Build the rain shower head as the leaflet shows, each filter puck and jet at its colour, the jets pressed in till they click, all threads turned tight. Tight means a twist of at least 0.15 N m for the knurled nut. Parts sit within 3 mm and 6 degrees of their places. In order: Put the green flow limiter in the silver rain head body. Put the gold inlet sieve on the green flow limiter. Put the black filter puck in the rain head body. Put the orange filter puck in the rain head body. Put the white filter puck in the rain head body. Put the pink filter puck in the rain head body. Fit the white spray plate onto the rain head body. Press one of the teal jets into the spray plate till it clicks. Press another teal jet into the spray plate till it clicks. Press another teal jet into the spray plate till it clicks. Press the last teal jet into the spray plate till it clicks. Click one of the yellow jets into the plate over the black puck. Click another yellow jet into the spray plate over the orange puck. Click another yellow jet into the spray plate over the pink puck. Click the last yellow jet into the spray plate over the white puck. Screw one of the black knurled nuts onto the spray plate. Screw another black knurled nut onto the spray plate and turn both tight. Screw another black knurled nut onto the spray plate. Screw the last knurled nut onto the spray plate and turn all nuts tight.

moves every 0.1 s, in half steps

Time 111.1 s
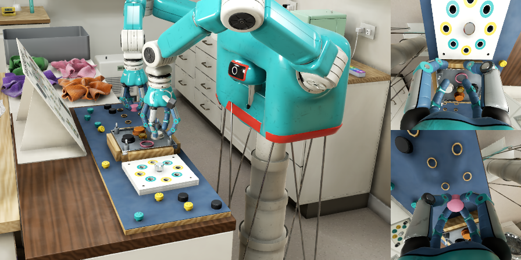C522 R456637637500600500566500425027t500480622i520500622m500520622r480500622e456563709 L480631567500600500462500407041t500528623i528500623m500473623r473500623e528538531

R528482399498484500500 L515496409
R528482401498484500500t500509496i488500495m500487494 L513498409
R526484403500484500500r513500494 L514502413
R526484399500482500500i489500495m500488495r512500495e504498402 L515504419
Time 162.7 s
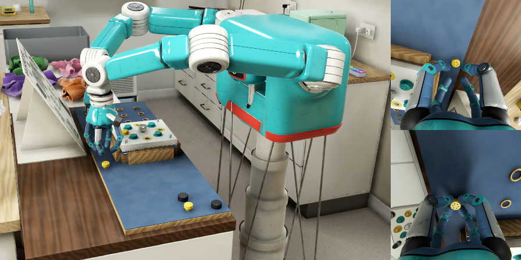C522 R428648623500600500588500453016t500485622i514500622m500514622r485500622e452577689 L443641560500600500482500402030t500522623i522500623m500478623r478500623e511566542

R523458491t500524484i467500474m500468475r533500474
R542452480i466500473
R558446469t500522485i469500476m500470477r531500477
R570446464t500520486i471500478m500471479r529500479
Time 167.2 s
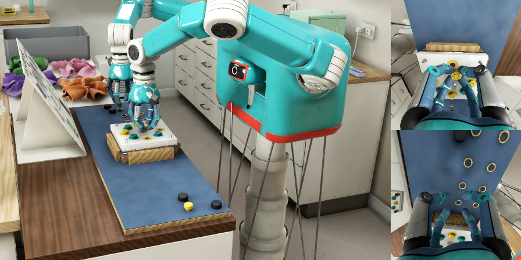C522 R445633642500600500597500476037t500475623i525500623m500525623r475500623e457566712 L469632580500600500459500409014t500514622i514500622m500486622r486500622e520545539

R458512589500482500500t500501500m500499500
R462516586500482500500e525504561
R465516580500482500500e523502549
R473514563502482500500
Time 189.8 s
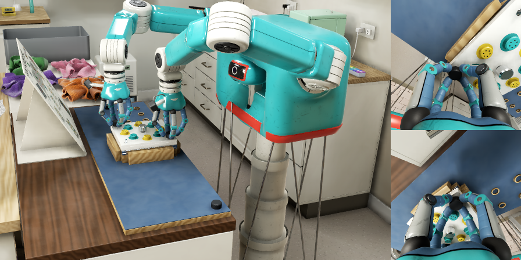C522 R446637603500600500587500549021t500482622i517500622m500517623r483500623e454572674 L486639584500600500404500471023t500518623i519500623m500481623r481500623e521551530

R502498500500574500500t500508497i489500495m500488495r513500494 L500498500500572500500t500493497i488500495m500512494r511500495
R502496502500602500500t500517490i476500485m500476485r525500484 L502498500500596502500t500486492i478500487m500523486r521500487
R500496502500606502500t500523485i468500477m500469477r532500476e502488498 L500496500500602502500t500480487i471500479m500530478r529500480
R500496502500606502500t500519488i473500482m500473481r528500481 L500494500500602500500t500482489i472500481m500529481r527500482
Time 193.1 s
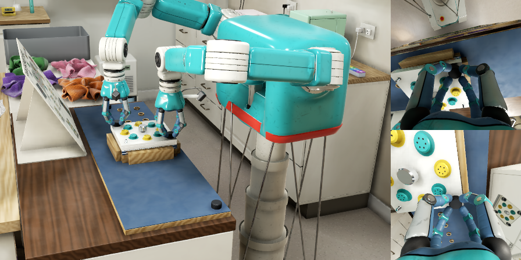C522 R446635603500600500414500550023t500482622i518500622m500518623r481500623e459557670 L486638584500600500584500446022t500518621i520500623m500482622r484500621e520567522

R500498502500398500500t500496500i505500500m500505500r496500499 L500494500500402500500t500501499i499500498
R500500502500398498500t500496501i505500501 L500498500502402500500r498500500e501488504
R502498502500398498500r496500501 L502498502500402500500m500499500
R502496502500398500500t500498501m500502501e495514507 L502498502500402500500
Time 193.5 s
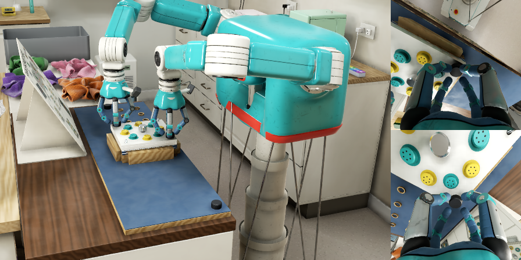C522 R446635603500600500403500477032t500477623i522500622m500523623r478500622e457561672 L486638584500600500599500515024t500519621i519500621m500481622r481500621e520564522

R502498502500398500500 L502498502500402500500
R502498500500396500500e497512505 L502498500500402502500
R502498502500396498500 L502498502500402502500
R502496502500398498500 L502496502500402500500e501484506
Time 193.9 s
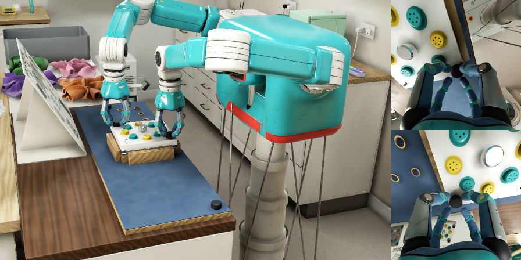C522 R446635603500600500438500422034t500476623i523500623m500524623r476500623e456565673 L486638584499600500571501571025t500519621i519500621m500481622r481500621e520562523

R502498500498398500500 L502496502502402500500t500499501
R502498500498398500500e496512503 L502498502502402500500
R502498500500396500500 L502498500500402500500t500502501i503500501m500497500r498500500
R502496500500398500500e498508500 L502496502500404500500t500503501r498500501e501482510
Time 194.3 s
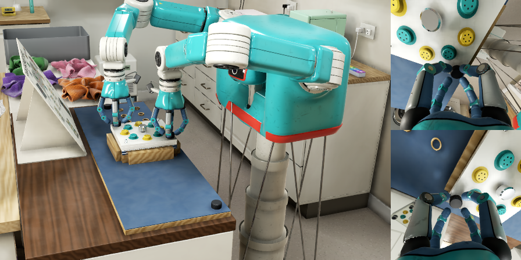C522 R446635603500600500518500402034t500476623i523500623m500524623r476500623e455567674 L486638584500600500496500600025t500519622i519500621m500480622r480500621e520559524

R502498502500398498500 L502498502500402500500i502500501
R502496502500398498500 L502498502500402500500t500502501i502500501m500498501r498500501
R502498502498396500500e498506500 L502498502500402500500t500502501i502500501r498500501
R502498500498398500500 L502496502500402500500t500502501i502500501r498500501
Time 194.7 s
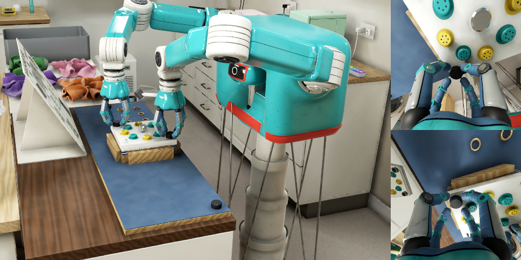C522 R446636603500600500581500441034t500476623i523500623m500524623r476500623e455569674 L486638584500600500431500573031t500522623i522500622m500477622r478500623e521556526

R502496502500396500500 L502496500500400500500m500499501e502478512
R502496502500396500500 L502496500500402500500t500502500r498500500
R502496500498398500500t500501500m500499500r501500500 L502498502500404500500t500499500r501500500
R502500500500416500500t500505500i496500501m500494500r505500500 L502500502500418500500t500495500i496500500m500505500r505500500
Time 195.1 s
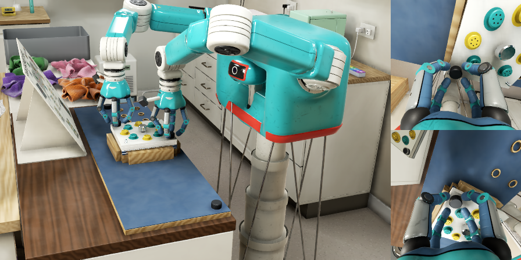C522 R446635603500600500599500514034t500476623i523500623m500524623r476500623e454572675 L486638584500600500400500508034t500523623i523500623m500476623r477500623e521552529

R502502500500440500500 L502502502500442500500r505500500
R502504500500458500500t500505500i495500500m500494500r505500500 L500504502500458500500t500495500i495500500m500505500r505500500
R502504502500464500500t500504498i494500497m500493497r506500498e500502500 L502504502500464500500t500499500i497500500r502500500
R500502502500500500500t500514493i479500489m500479489r520500490 L502500500500498500500t500491496i488500495m500513494r513500494
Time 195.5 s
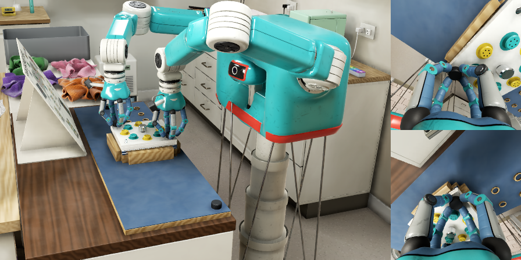C522 R446637603500600500587500549022t500482623i518500623m500517623r482500623e454573674 L486639584500600500404500471023t500518623i519500623m500481623r482500623e521551530

R500498502500556500500t500520488i472500482m500471481r528500482 L502498500500554500500t500485492i479500488m500522487r522500487e499508494
R500496500500594500500t500521487i472500481m500471480r528500480 L500496500500590502500t500489494i485500491m500516491r516500491
R500494500500606502500i472500481r528500480e502490498 L500494500500602502500t500491495i487500493m500515492r515500492
R502494500500606502500t500520488i473500482r528500481 L500494500500602500500t500489494i484500491m500518490r517500490
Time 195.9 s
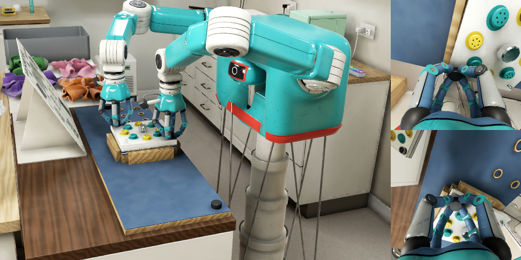C522 R446637603500600500600500495018t500485621i515500621m500515622r485500621e454572674 L486640584500600500403500525018t500515622i516500622m500483622r484500622e520554528

R502494502500606502500m500471480e502488498 L500494498498600500500t500486492i480500488m500521487r521500487
R500494502500606500500i472500481 L500494498500600502500t500484491i478500486m500524485r524500485
R500494502502606500500e503486493 L500494498500602502500
R500494502502608502500 L500492498498602502500
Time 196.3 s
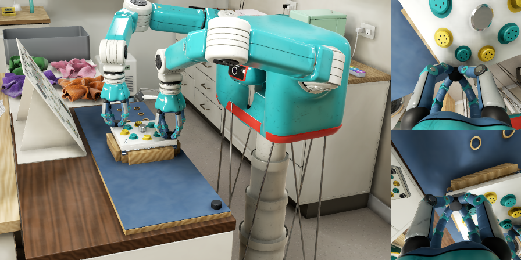C522 R446637603500600500567500426017t500485622i515500621m500515622r485500621e455570674 L487640584500600500447500585017t500515622i515500621m500484622r485500622e520558526

R502494502500606502500 L498492498498600502500e499508496
R500494502500606502500 L498492498500600500500e501508494
R500494502502606500500i473500482 L498492498500602500500e501512492
R500494500500606500500 L498492498498600502500e501512492
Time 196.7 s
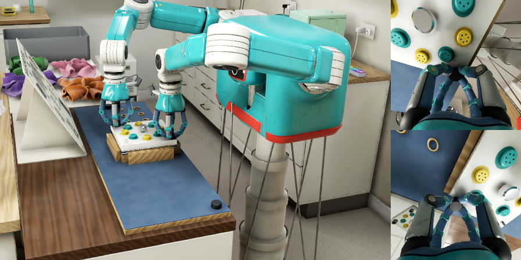C522 R446637603500600500494500400017t500485622i515500621m500515622r485500621e455568673 L487640584501600500519500598017t500515622i516500621m500484622r485500622e520561524

R502494502500606502500t500519489m500472481r527500482 L498492498498600502500i479500487m500522486e501510492
R502494502502606502500 L498492498500602502500e501508494
R502494500502606500500i474500483m500473482 L498492498500602502500
R502494502500608500500e505482495 L498492498498602502500
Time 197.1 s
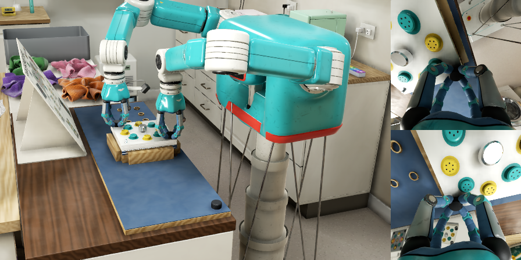C522 R446637603500600500425500433018t500484622i515500621m500515622r485500622e456565672 L487640584500600500581500559017t500515622i516500621m500484622r485500622e520563523

R502494502500608502500t500518489i475500484m500474483r526500483 L498492498498600502500
R502494502500608502500 L498492498500602502500
R502494502500606500500e507480493 L496492499500602500500
R500494500500604500500t500518490i476500485m500475484r525500484 L496492499498600500500m500522487r522500486
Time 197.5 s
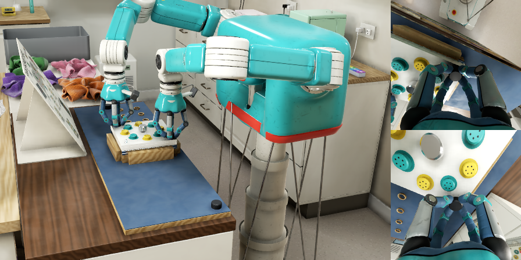C522 R446637603500600500400500506018t500484622i516500622m500515622r485500622e457561671 L487640584501600500599499488017t500515622i516500622m500484621r485500622e520566522

R502494500502606500500 L498492498500600502500
R502494500500578500500 L498492498500574502500
R502494500500536502500t500517490 L498492498500536502500
R502494502500510502500
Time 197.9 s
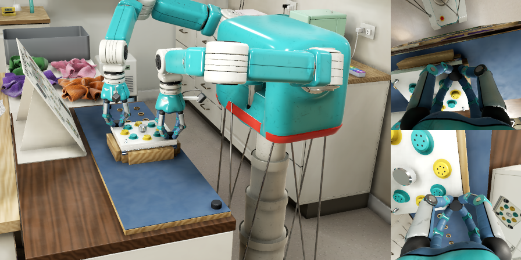C522 R446637603500600500418500557018t500484622i515500622m500515622r485500622e458559670 L487640584500600500580500439017t500515622i516500622m500484622r485500622e520568521

Ri477500486m500476485r524500485
Rt500516491i478500487m500477486r523500486 Lt500486492i479500488m500521488r520500488
R500490500500508500500t500508496i489500495m500488494r512500494 L498488498498508502500t500493496i490500495m500510495r510500495
R500484500500524500500t500499500i499500500m500499500r500500501 L498482498498522502500t500501500i500500501m500500501r500500501e501488504
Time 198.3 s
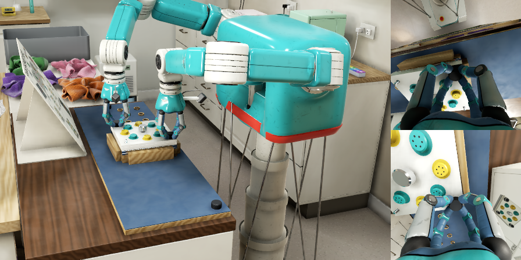C522 R446637603500600500420500560018t500484622i516500622m500515622r484500622e458559670 L487640584500600500578500437018t500515622i517500622m500484622r485500622e520568521

R502484500500498500500t500499500i501500500m500501500r499500500 L498482498500498500500t500502500i501500500m500499500r498500500e502484502
R502486502500446500500t500498499i502500499m500502499r498500499 L500486500502448500500t500502499i502500499m500498499r498500499
R502492502500410500500t500497499i503500499m500503499r498500498e495512505 L500492502500412500500t500502499i501500498m500497499r496500499
R502500502500400498500i504500500m500504500r497500500e494516503 L502498502500404500500t500503500i502500499r496500500
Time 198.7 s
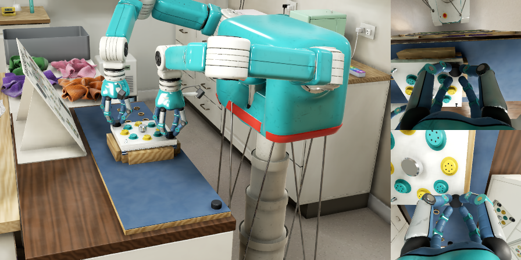C522 R446635603500600500406500534024t500481622i518500622m500518622r482500622e458559671 L486638584500600500592500462023t500518622i520500622m500482622r483500621e520566522

R502500500500396498500t500497501i504500501m500505501r496500501 L502498502500402500500t500504501m500496501r495500501
R502498502500396500500t500497501i504500501m500504501r496500501 L502496500500402500500
R502498502498398500500e495512509 L502498502500402500500t500502501i502500501r497500501
R502496502500398498500m500502500 L502498502500402500500t500502501m500498501r498500501
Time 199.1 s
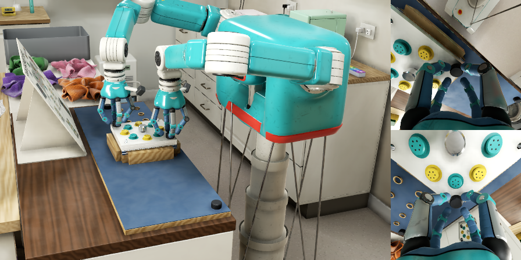C522 R446636603500600500405500468032t500478623i522500622m500522623r478500623e457563672 L486638584500600500597500524030t500522622i522500622m500478623r479500622e520564523

R502496500500396498500r499500500 L502498502500402500500r498500501e503482504
R502498500500396500500t500499500m500501500 L502496500502402502500
R502498502498398500500 L502496502500402502500t500501500i501500500m500499500
R502498502500398500500e497512505 L502498502500402500500r499500500
